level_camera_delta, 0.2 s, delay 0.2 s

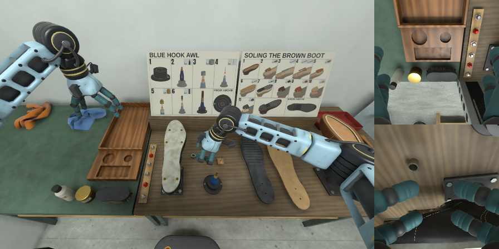R 55 527 307, -35 94 -2, -8 -5 -100, 30, tips 19 -24 109, 19 23 109, -19 23 109, -19 -23 109. L -304 339 370, 0 100 0, 100 0 -2, 112, tips 19 66 131, 19 -66 131, -19 -66 131, -19 66 131. Base. Camera 625, 0 74 67, 100 0 0

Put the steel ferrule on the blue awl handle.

R480528539505477519499t500500500i500500500m500499500r500501500 L500500500500500500500 B500500500
